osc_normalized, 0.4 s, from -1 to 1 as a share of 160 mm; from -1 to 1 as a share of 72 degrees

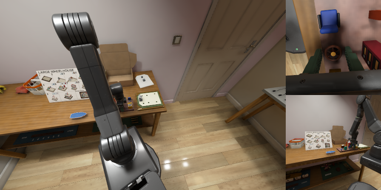R 371 -113 35, 0 0 -100, 94 -35 0, 47. Base. Camera -101 -39 716, 56 -33 -76, -50 -87 0

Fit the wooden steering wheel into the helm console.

[0.002, 0.000, -0.005, 0.000, 0.000, 0.000, 0.88, 0.000, 0.000, 0.000]
